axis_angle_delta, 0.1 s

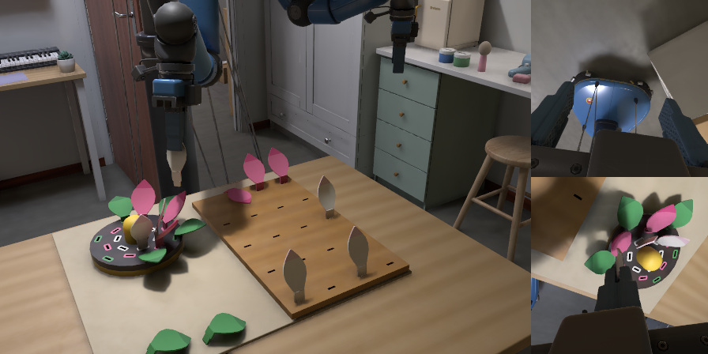R 137 -615 194, -1 -26 -97, -11 -96 26, 3. L 571 23 191, 0 0 -100, 0 -100 0, 94. Base. Camera 488 -1477 581, -18 87 -45, 98 19 -3

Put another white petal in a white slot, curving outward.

right position: -3.9 -2.9 -2.6; rotation: 0.15 0.09 -0.98 9.1; gripper: 0.4
left position: 0.0 0.0 0.0
base: 0.0 0.0 0.0
